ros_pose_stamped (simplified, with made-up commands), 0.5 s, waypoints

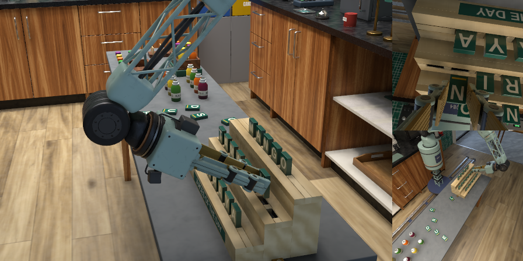R 719 1 147, -87 0 -50, 0 -100 0, 35. Camera 1034 858 642, -20 -90 -39, -97 23 -2
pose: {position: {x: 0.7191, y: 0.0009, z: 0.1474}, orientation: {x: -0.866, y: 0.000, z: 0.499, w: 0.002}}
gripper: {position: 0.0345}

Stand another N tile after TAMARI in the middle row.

pose: {position: {x: 0.7206, y: 0.0016, z: 0.1359}, orientation: {x: -0.866, y: 0.000, z: 0.499, w: 0.002}}
gripper: {position: 0.0000}
